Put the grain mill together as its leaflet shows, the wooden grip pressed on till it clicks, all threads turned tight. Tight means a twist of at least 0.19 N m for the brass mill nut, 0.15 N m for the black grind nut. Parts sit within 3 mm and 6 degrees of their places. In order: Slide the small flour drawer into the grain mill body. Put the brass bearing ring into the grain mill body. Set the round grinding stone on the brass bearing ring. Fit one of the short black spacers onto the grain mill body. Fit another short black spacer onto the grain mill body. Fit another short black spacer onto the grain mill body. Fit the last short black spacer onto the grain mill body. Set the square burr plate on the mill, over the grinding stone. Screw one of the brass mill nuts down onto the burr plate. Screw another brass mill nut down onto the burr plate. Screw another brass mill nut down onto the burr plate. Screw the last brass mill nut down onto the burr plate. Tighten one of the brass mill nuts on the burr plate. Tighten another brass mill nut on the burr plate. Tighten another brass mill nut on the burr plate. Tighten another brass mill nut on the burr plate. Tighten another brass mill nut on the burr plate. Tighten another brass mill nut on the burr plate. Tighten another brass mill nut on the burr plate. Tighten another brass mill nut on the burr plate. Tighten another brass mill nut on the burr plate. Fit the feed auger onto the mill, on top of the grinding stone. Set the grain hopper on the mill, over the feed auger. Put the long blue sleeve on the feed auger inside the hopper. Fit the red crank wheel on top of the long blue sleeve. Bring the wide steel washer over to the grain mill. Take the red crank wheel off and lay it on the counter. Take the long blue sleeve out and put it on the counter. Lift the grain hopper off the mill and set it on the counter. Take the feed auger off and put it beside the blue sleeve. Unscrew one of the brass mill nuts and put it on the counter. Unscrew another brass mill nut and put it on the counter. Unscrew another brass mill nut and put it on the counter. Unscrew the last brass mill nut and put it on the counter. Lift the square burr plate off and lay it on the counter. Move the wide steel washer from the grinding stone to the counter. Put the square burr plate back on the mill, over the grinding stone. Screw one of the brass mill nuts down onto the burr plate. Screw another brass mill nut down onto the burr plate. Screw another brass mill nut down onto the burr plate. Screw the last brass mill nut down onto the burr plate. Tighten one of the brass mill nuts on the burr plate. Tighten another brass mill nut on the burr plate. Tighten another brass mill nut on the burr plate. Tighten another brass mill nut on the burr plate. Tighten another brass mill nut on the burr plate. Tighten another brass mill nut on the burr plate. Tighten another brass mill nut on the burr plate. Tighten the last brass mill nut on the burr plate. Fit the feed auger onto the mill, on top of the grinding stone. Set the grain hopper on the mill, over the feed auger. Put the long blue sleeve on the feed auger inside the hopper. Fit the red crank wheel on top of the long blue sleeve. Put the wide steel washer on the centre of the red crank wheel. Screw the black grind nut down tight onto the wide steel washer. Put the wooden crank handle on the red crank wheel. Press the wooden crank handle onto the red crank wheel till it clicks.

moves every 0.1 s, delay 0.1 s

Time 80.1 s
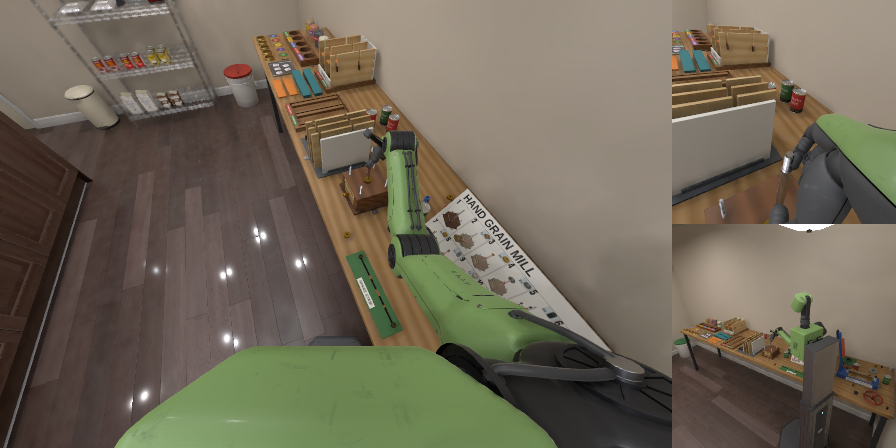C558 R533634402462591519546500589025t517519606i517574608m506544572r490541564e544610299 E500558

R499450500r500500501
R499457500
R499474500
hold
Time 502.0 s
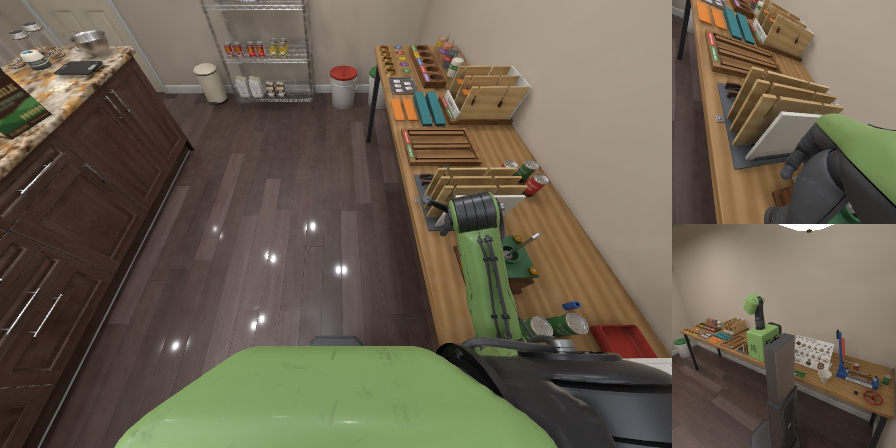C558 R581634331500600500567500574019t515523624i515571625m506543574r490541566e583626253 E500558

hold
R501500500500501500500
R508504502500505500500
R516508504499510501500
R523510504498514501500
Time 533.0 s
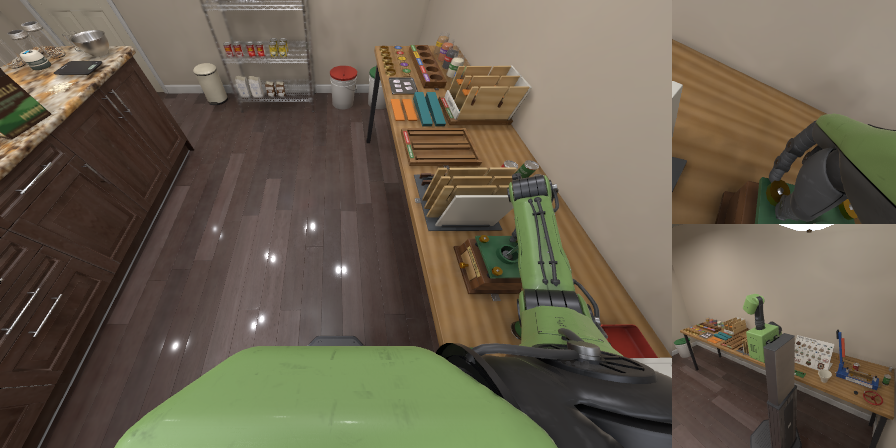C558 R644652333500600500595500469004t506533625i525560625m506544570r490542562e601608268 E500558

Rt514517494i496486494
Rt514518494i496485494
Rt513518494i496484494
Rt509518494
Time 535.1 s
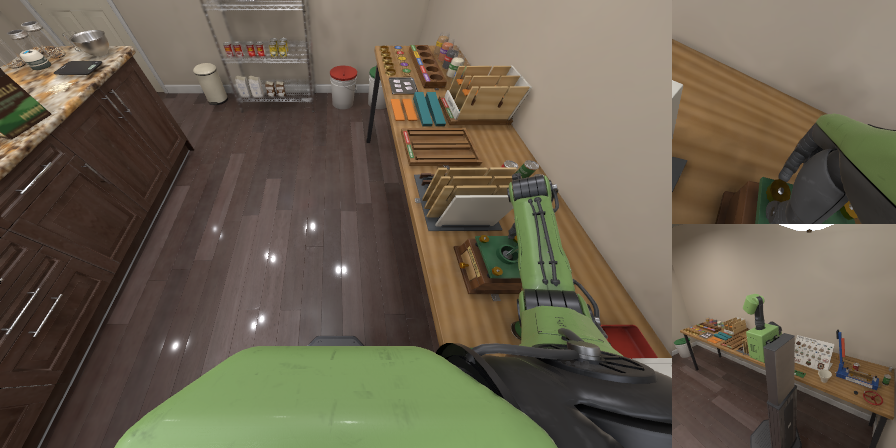C558 R644652333500600500595500469012t515527624i516566625m506543574r490540566e601608268 E500558

Rt500504499i500497499
Rt501511498i501492498m500500498r500501498
Rt501515496i502488496m500500497r500500497
Rt500508498i501493498m500500497r500500497
Rt500508498i501492497m500500497r500500497
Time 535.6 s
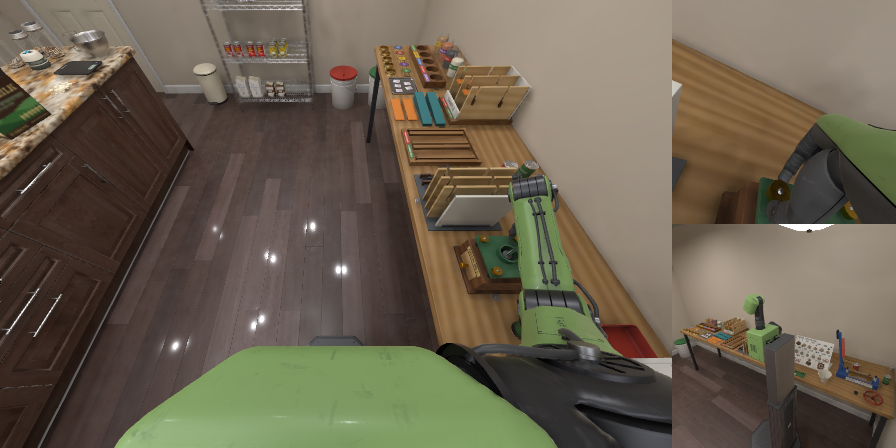C558 R644652333500600500595500469009t516529624i516564625m506543572r490541564e600608268 E500558

Rt500509498i501491497m500500497r500500497
Rt500510498m500500497r500500497
Ri501490498m500500497r500500497
Rm500500497r500501497
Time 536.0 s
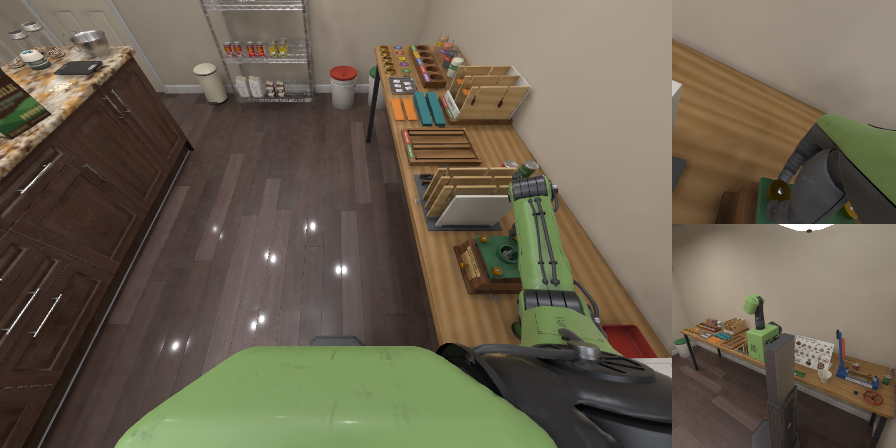C558 R644652333500600500595500468009t515529624i515563625m507543568r490540560e600608268 E500558

Rt500511497m500500497
Ri502489496m500500497r500501498
Rm500501498r500501498
Rt500512497i502488496m500501498
Rr500501499
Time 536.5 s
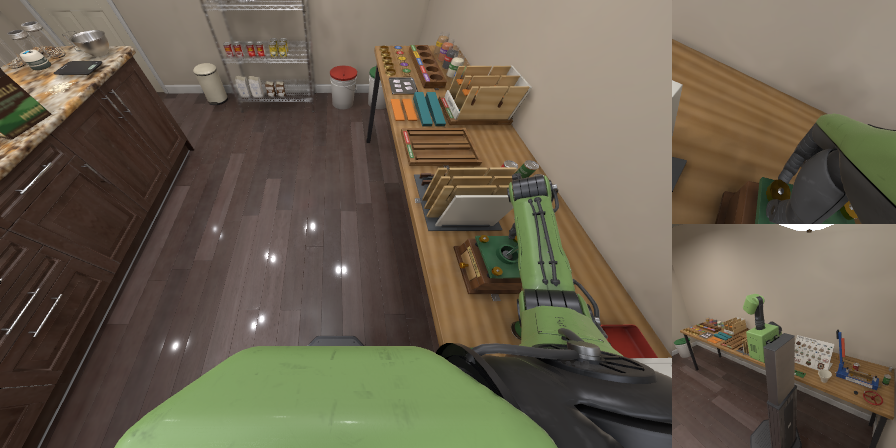C558 R644652333500600500595500468009t515529624i515563625m507544564r490542556e600608268 E500558

Rt500514496i502487496m500501499
Rt501515495i503485495
Rt502519494i503482494
Rt500508498i501493498m500499502r500500501
Rt500495500i500505500m500499503r500499502
Rt498495500i502505500r500499503
Rt492497500i507502500m500500502
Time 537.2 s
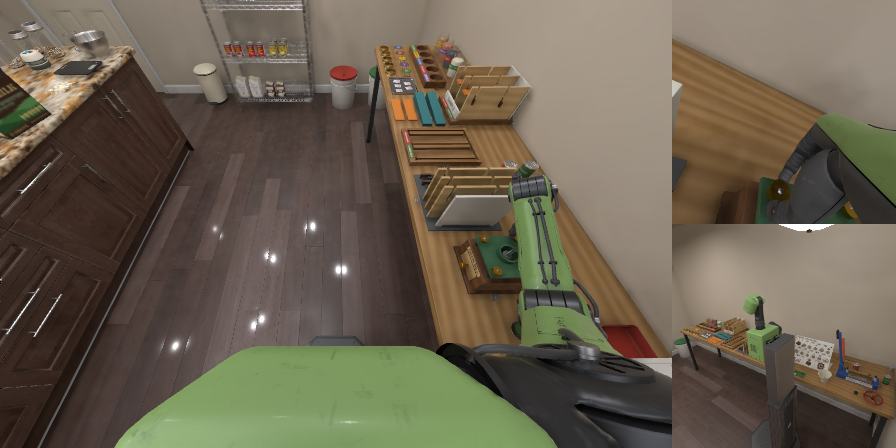C558 R643652333500600500595500468012t516527624i516566625m507544565r490542557e600608268 E500558

Rt487502500i512497500m500500502r500500502
Rt486506500i513494500m500500502
Rt491508500i508493500m500500502r500500502
Rt501511500i500490499
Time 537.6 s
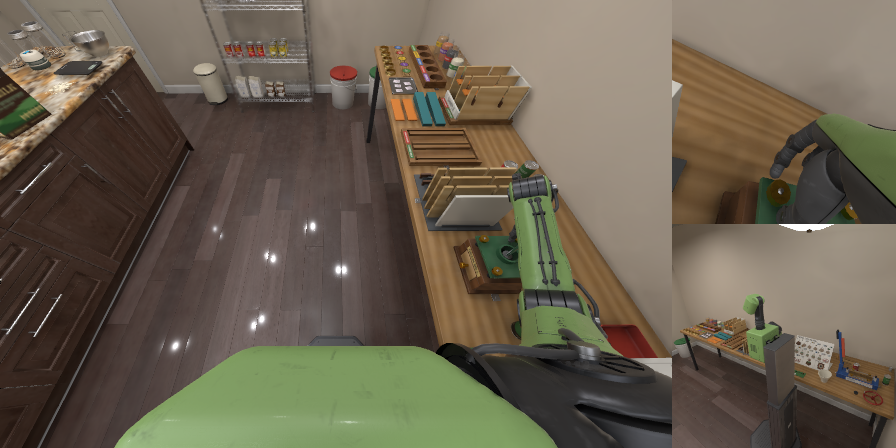C558 R644652333500600500595500469010t501529624i529563625m507544567r490542559e600608268 E500558

Rt510515499i494485496m500500501
Rt513517497i491483494m500500501
Rt515511498i493487495
hold
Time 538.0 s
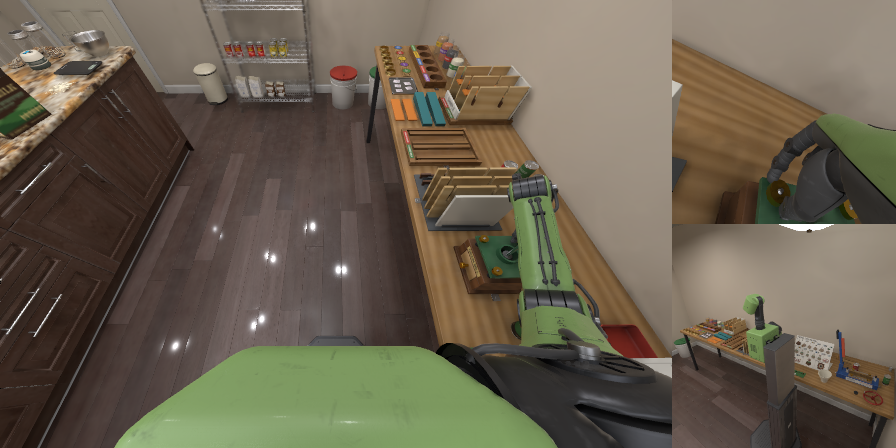C558 R644652333500600500595500469001t503535625i527558625m507544569r490542561e600608268 E500558

Rt514512497i494487494r500499501
Rt513513496m500500501
Rt514514495i494486493
Rt514515494i495486493
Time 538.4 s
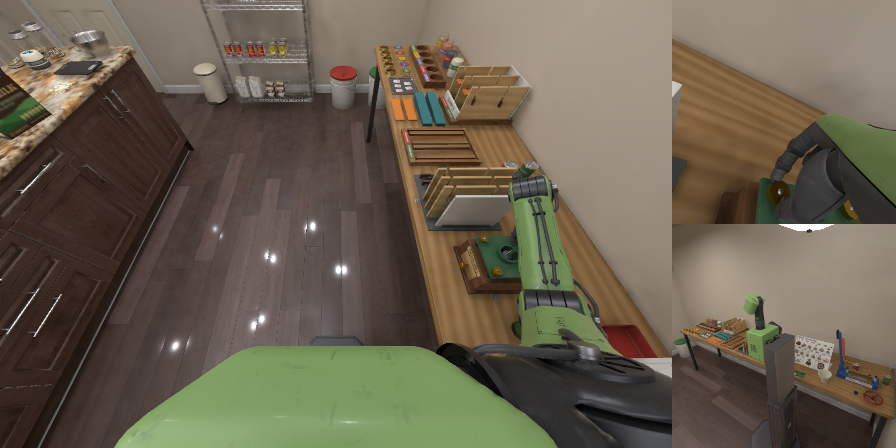C558 R644652333500600500595500469004t506532625i524560625m507544569r490541561e600608268 E500558

Rt513517494i495485493
Rt513517494
Rt513518494i499484494
Rt508497500i498503500
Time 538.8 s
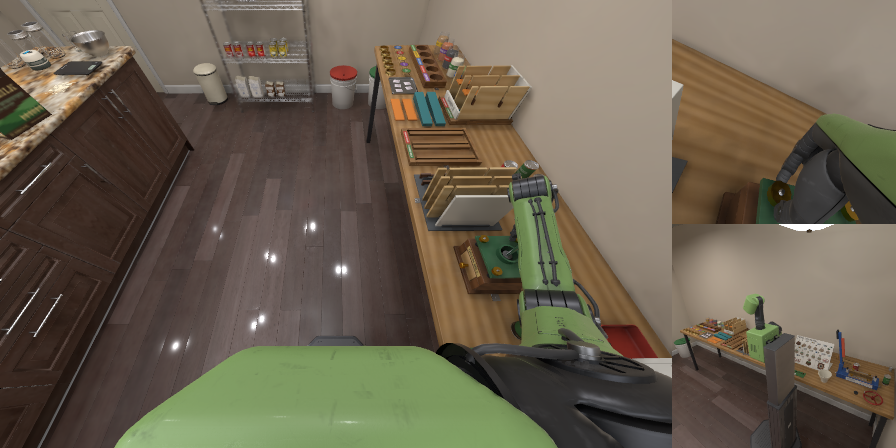C558 R644652333500600500595500469007t508530624i517562624m507544570r490541562e600608268 E500558

Rt507495500i498506500
Rt506495500i499505500
Rt497498500i504503500
Rt490501500i510499500
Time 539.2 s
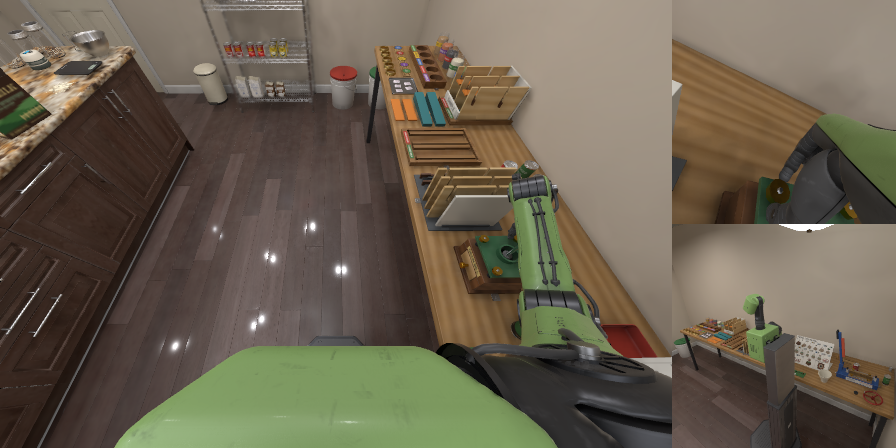C558 R644652333500600500595500469015t514525624i517567625m507544570r490541562e601608268 E500558

Rt486505500i513495500
Rt488507500i511493500
Rt497509500i504491499
Rt507514499i496487497
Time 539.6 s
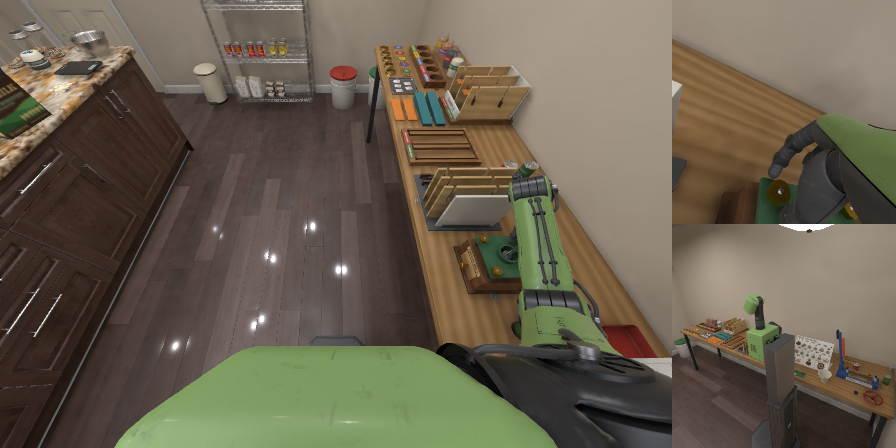C558 R644652333500600500595500469008t500530624i530562625m507544570r490541562e600608269 E500558

Rt513517498i492483495
Rt515511499i493487496
Ri493488495
Rt514512497i493487494
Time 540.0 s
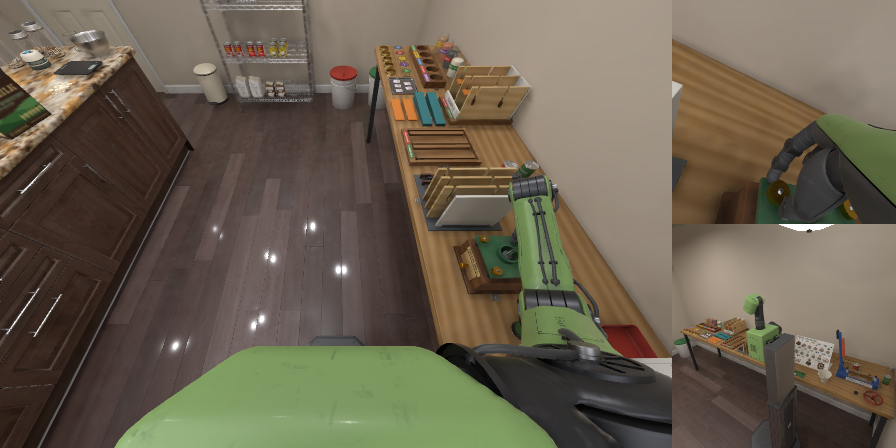C558 R644652333500600500595500469002t504534625i528558625m507544570r490541562e601608269 E500558

Rt513513496
Rt513514495i494486494
Rt513515494i494486493
Rt514516494
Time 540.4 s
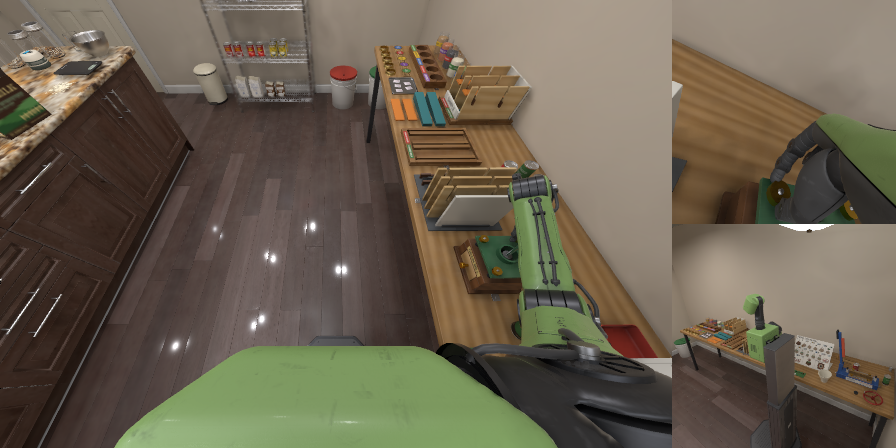C558 R644652333500600500595500469005t507532624i523560625m507544570r490541562e600608268 E500558

Rt513517494i496485493
Rt513518494i498484494
Rt507498500i496502500
Rt507496500i498504500
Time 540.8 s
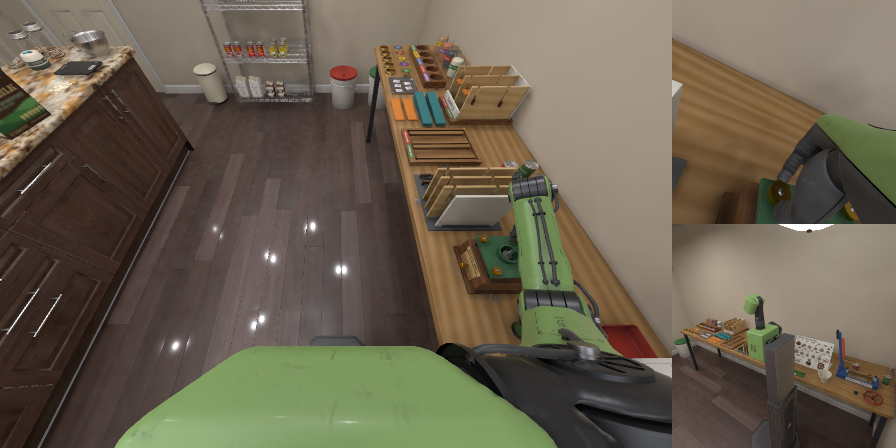C558 R643653333500600500595500469008t510531624i516562625m507544570r490541562e600608268 E500558

Rt505494500i499506500
Rt500496500i503504500
Rt493499500i509501500
Rt487504500i513496500
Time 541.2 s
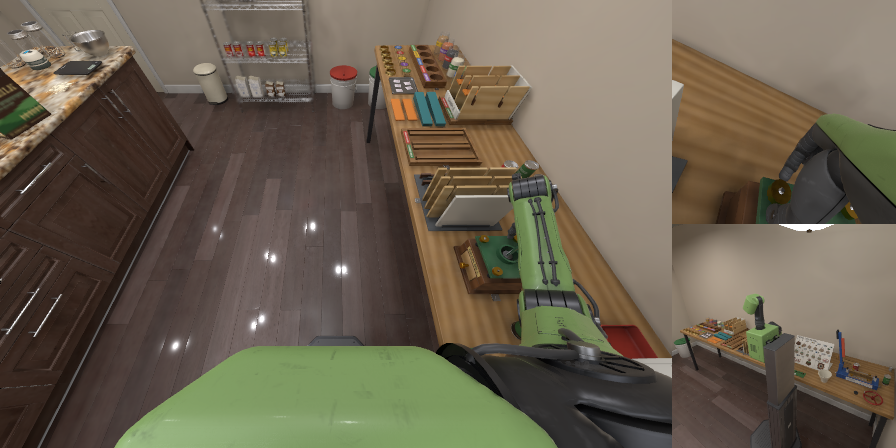C558 R643652333500600500595500469016t514525624i517568625m507544570r490541562e600608268 E500558

Rt487507500i513493500
Rt493509500i507492499
Rt503512500i499489498
Rt511516498i492485495
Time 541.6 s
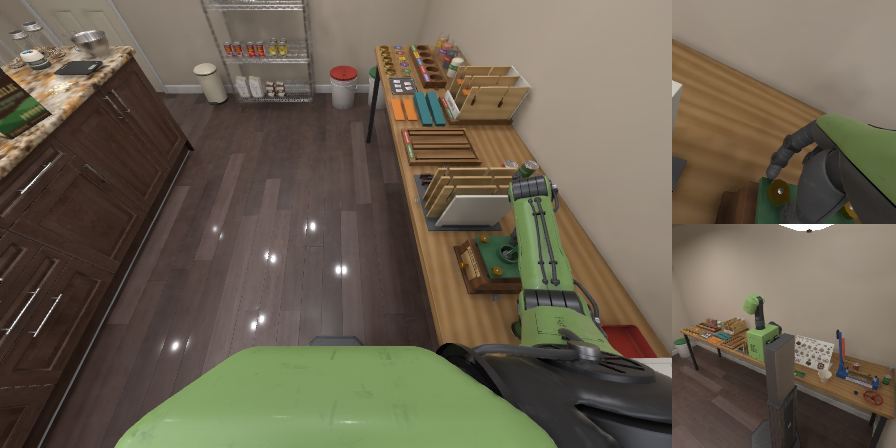C558 R644652333500600500595500469004t500532624i531560624m507544570r490541562e601608269 E500558

Rt513516497i491484494
Rt514511498i493488495
Rt514511498i494488495
hold
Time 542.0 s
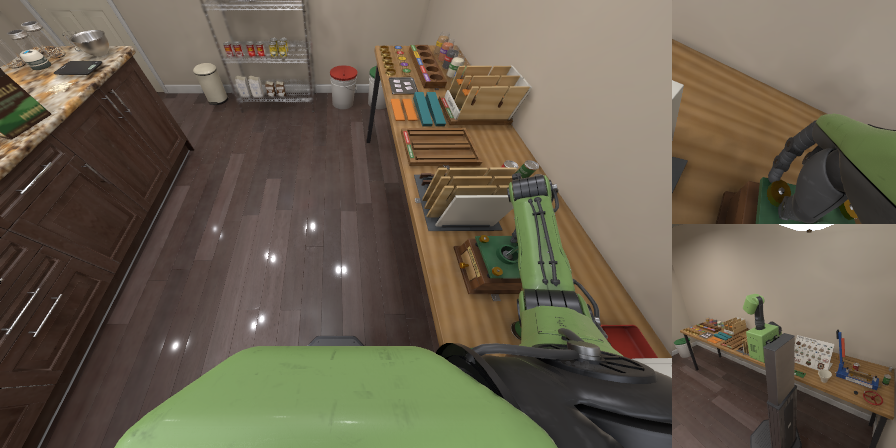C558 R644652333500600500595500469002t504534625i527559625m507544570r490541562e600608268 E500558

Rt513513497
hold
Rt513514495i495487494
hold
hold
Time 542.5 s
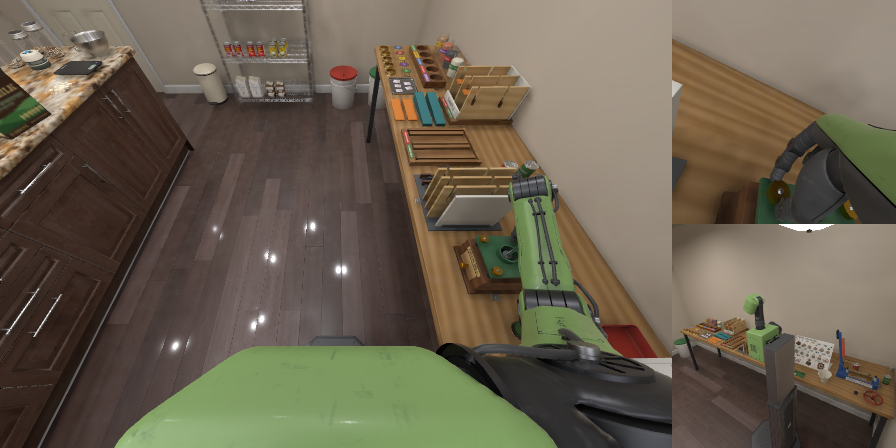C558 R644652333500600500595500469005t507532624i524560625m507544570r490541562e600608268 E500558

hold
Rt500498500i500503500
Rt498495500i501506500
Ri502505500
Rt496498500i504502500
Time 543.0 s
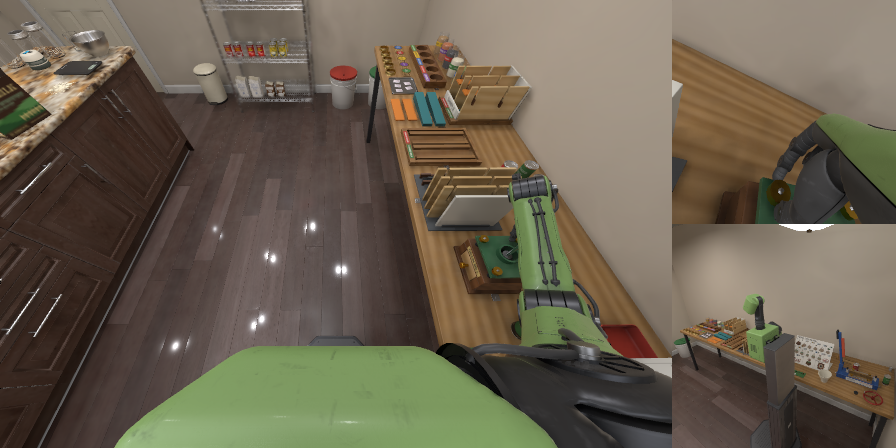C558 R644652333500600500595500469009t507530624i523563625m507544570r490541562e600608268 E500558

Rt495502500i506498500
Rt493505500i506496500
Rt496506500i504495500
Rt502508500i499492499
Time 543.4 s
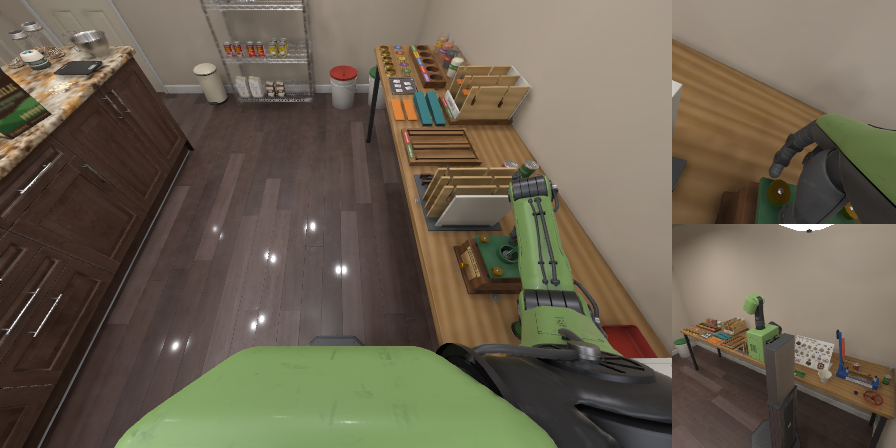C558 R644652333500600500595500469008t500530624i530563625m507544570r490541562e600608268 E500558

Rt510513499i494487497
Rt513516497i491483494
Rt515511498i493487495
hold
